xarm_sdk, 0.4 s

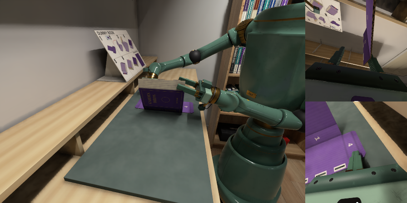R 666 -187 33, 41 69 -60, 85 -52 0, 0. L 538 39 185, 89 -33 31, 37 93 -7, 68. Base. Camera 737 589 384, -13 -89 -44, -99 15 -1
right.set_servo_cartesian([666.3, -186.8, 32.7, -179.6, -53.3, 58.4])
right.set_gripper_position(0)
left.set_servo_cartesian([538.1, 39.3, 185.1, -12.2, 71.5, -33.4])
left.set_gripper_position(529)
base.move(0.0, 0.0, 0.0)

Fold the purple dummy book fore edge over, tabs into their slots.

right.set_servo_cartesian([665.4, -186.2, 24.3, -179.2, -52.3, 58.2])
left.set_servo_cartesian([530.9, 19.2, 190.1, 5.7, 65.9, -16.2])
left.set_gripper_position(527)
